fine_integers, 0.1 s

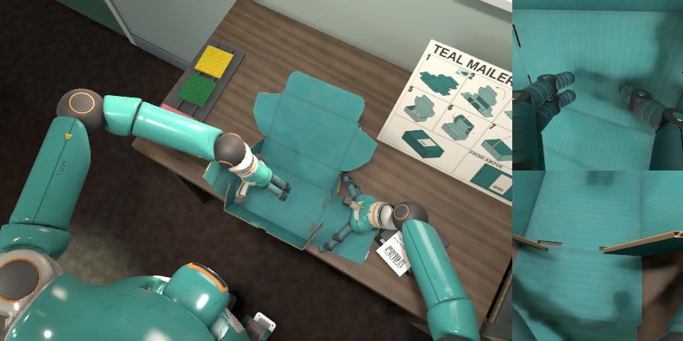R 470 -128 11, -13 67 -73, 98 21 1, 126, tips 0 -102 126, 12 101 129, -12 103 128. L 442 28 31, 7 -36 -93, -4 93 -36, 48, tips 0 32 145, 12 -33 146, -12 -33 147. Base. Camera 228 -149 1042, 22 23 -95, 51 -85 -8
46995,-12769,1107,-15615,-19403,-6335,12610,0,-10185,12568,1152,10130,12924,-1151,10256,12833,44192,2843,3053,-799,30216,-5665,4794,0,3220,14474,1152,-3293,14644,-1152,-3274,14677,0,0,0

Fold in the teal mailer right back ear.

46481,-11738,1105,-15496,-19269,-6677,12610,0,-10203,12550,1152,10202,12865,-1151,10189,12836,44049,2832,1712,-805,30220,-5971,6067,0,4515,14766,1151,-3288,14650,-1152,-3296,14706,5,5,3
